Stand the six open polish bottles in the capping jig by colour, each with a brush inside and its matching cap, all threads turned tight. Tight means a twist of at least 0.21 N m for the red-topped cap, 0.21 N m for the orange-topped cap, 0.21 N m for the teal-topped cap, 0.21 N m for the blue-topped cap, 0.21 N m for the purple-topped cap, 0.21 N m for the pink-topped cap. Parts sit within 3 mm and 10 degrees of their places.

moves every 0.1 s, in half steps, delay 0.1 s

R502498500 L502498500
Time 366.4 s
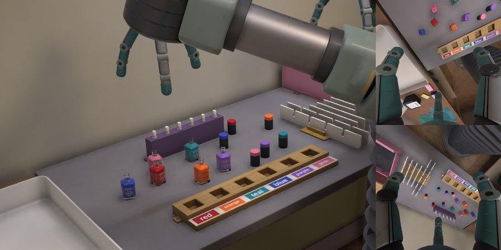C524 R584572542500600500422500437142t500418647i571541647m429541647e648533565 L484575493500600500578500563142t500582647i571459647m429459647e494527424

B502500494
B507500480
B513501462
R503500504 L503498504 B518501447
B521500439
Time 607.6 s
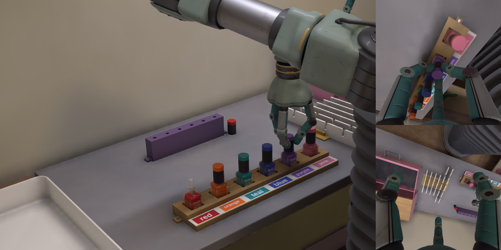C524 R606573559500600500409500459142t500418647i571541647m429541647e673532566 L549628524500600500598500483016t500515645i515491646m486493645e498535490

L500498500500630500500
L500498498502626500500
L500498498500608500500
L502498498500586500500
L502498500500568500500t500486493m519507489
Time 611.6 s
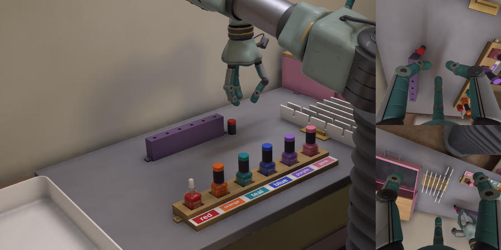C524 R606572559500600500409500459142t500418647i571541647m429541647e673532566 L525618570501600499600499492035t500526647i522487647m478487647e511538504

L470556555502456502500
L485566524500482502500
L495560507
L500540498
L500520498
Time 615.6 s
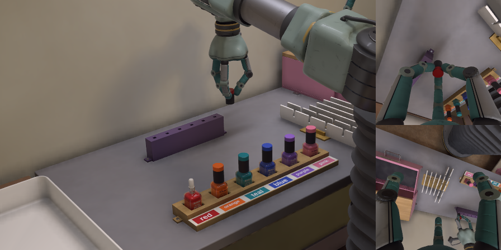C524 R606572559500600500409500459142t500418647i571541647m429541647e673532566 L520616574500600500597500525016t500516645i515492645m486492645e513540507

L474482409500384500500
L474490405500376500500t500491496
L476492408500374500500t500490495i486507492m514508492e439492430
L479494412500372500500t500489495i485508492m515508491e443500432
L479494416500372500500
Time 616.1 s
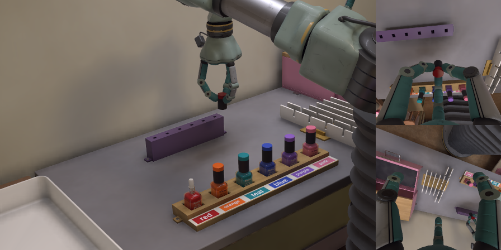C524 R605572559500600500409500459142t500418647i571541647m429541647e673532566 L514613553500600500531500595016t500516645i515492645m486492645e497531487

L478494418500372500500
L478496418498372498500
L480496418498372498500
L480498420498374500500e462514435
L480496422500374500500e461522431
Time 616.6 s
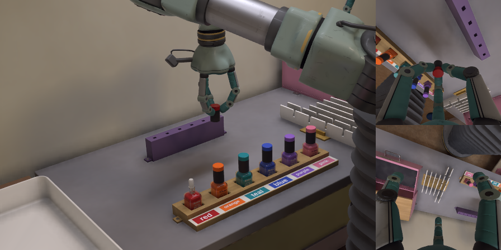C524 R605572559500600500409500459142t500418647i571541647m429541647e673532566 L509612535500600500437500578016t500516645i515492645m486492645e487531471

L480498422500372500500
L480498420500372500500
L480498420498372500500
L480498418498372500500
L480500418498372500500
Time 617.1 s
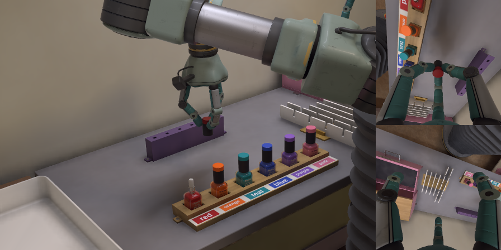C524 R605572559500600500409500459142t500418647i571541647m429541647e673532566 L504612517500600500401500490016t500516645i515492645m486492645e479536453

L479500416500374500500e482524418
L479502414500374500500e485528415
L479502410500374500500e486546407
L476506406498372500500
L476508405498376500500
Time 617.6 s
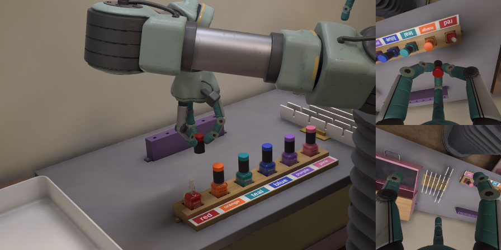C524 R605572559500600500409500459142t500418647i571541647m429541647e673532566 L498613497500600500454500411016t500516645i515492645m486492645e476545431

L480512418500400500500
L487514437500432500500
L493512465500466500500
L498508486498486500500
hold
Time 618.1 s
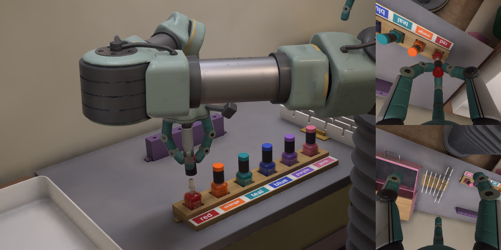C524 R605572559500600500409500459142t500418647i571541647m429541647e673532566 L495616485500600500503500400016t500516645i515492645m486492645e477552417

hold
hold
hold
hold
hold
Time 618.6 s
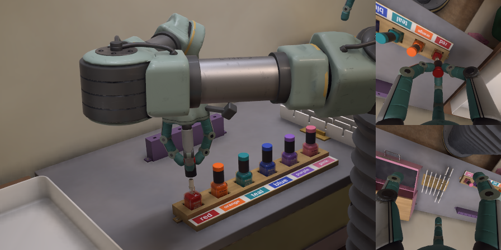C524 R605572559500600500409500459142t500418647i571541647m429541647e673532566 L495617485500600500504500400016t500516645i515492645m486492645e477552417

hold
L504498501
hold
hold
hold
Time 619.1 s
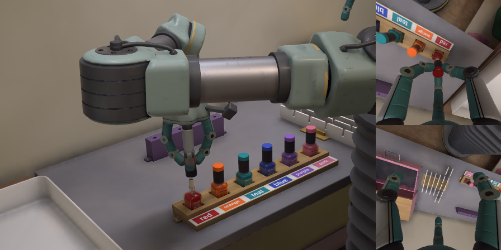C524 R605572559500600500409500459142t500418647i571541647m429541647e673532566 L495617485500600500504500400016t500516645i515492645m486492645e476552417

L502500502
L503506504
L502516502
L502526500e497522507
Re498502500 L502532498e498536502
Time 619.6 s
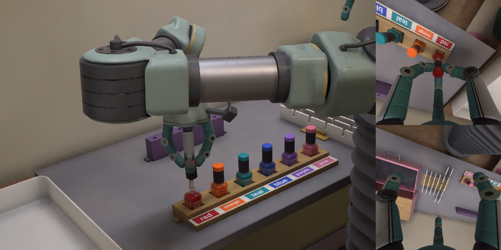C524 R605572559500600500409500459142t500418647i571541647m429541647e673532566 L495620486500600500503500400016t500516645i515492645m486492645e476553418

Re498500500 L504534497e498540502
L504526497e496526503
L504516499502508500500e497516505
L504508499502546500500
L502500500500590500500
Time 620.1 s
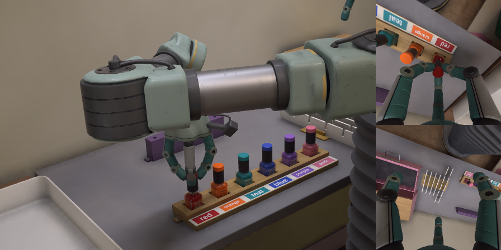C524 R605573559500600500409500459142t500418647i571541647m429541647e673532566 L495626486500600500495500400016t500516645i515492645m486492645e476559418

L502498500500620502500
L502498500500630502500i484507492m514507493
L502498500500630500500
L502498498500632500500
L502498500500632500500
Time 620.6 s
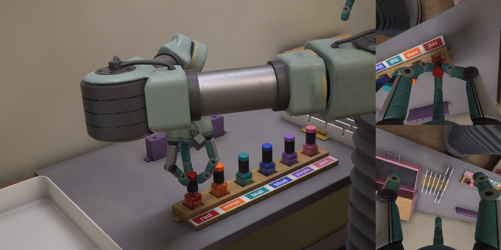C524 R605572559500600500409500459142t500418647i571541647m429541647e673532566 L495626486500600500415500448016t500516645i515492645m486492645e476559418

L502498500500632500500
L502498500500632500500
L502498498500632500500t500491496i486507493m514506493e501492504
L504498497500632500500
L504498497500630500500m513506493
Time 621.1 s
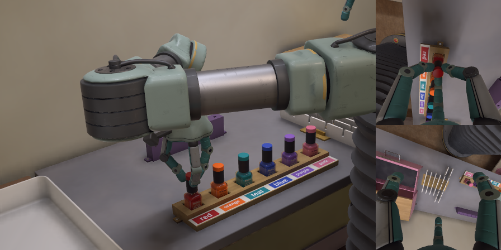C524 R605572559500600500409500459142t500418647i571541647m429541647e673532566 L495626486500600500411500546017t500516645i515491645m486492645e476558418

L504498499500630500500
L502498500500632500500
L502498500502632500500
Re498500498 L502498498502632500500e499492504
L502498498502632502500
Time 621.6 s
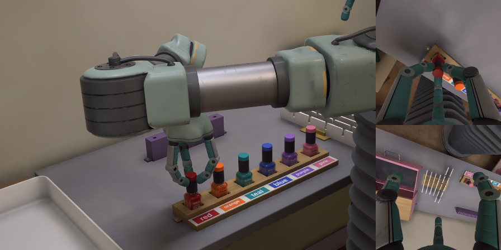C524 R605572559500600500409500459142t500418647i571541647m429541647e673532566 L495626486501600500493500600016t500516645i515492645m486492645e476558418

L502498500500632502500
L502498500500632500500t500492496i487506493m512506494
L502498500500632500500
L502498498500632500500
L502498498500632500500
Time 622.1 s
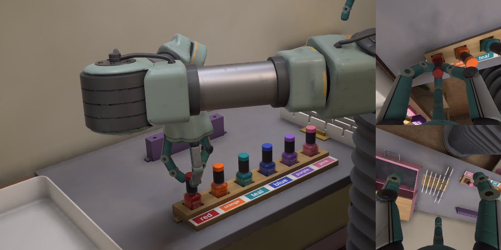C524 R605572559500600500409500459142t500418647i571541647m429541647e673532566 L495626485500600500582500557017t500516645i515492645m486492645e476557418

L502498500500630500500e501488508
L502498500500630500500
L502498500502632500500
L502498500500628500500
L502498500500606500500
